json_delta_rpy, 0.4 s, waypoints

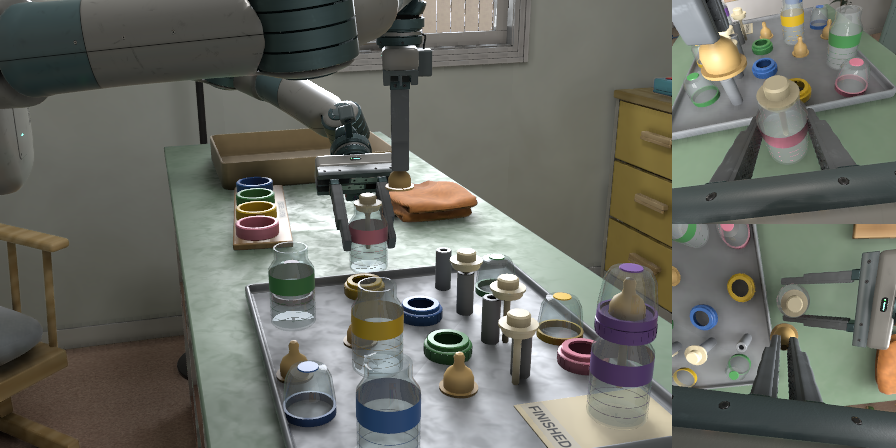R 651 -184 173, 1 0 -100, 33 94 0, 11. L 608 -164 51, -13 -86 -50, -99 15 0, 56. Base. Camera 260 -1221 442, 26 91 -31, 96 -28 -2

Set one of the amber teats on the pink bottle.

{"right": {"position": {"x": -41.4, "y": 24.2, "z": -5.8}, "rotation": {"roll": -0.1, "pitch": 0.8, "yaw": 5.5}}, "left": {"position": {"x": 0.0, "y": 0.2, "z": -0.2}, "rotation": {"roll": 0.0, "pitch": -0.1, "yaw": 0.0}, "grip": 0.39}}
